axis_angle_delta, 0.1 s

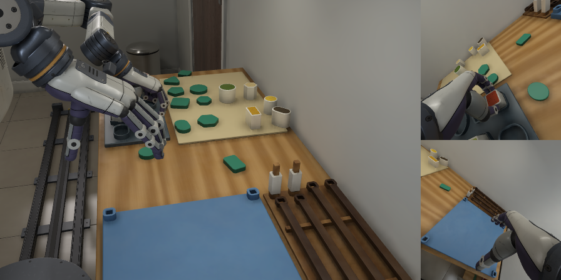R 370 -414 273, 0 0 -100, 100 0 0, 96, tips 15 -12 123, 21 106 124, 4 106 125, -13 107 122, -28 104 102. L 451 91 60, 2 -5 -100, -100 -1 -2, 31, tips 14 -23 124, 23 -69 125, 5 -69 125, -10 -43 56, -22 -42 51. Base. Camera 397 -931 582, 18 84 -51, 98 -21 -1

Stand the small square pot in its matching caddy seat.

right position: 0.1 0.0 0.0; rotation: -0.13 0.99 -0.03 0.1
left position: 0.1 0.1 -0.2; rotation: 0.51 0.86 -0.03 0.3; gripper: 1.7; thumb: 0.1 -1.1 -0.2; index: 0.0 0.5 -0.1; middle: 0.0 0.5 -0.1; ring: 0.0 0.1 0.0; little: 0.0 0.0 0.0
base: 0.0 0.0 0.0
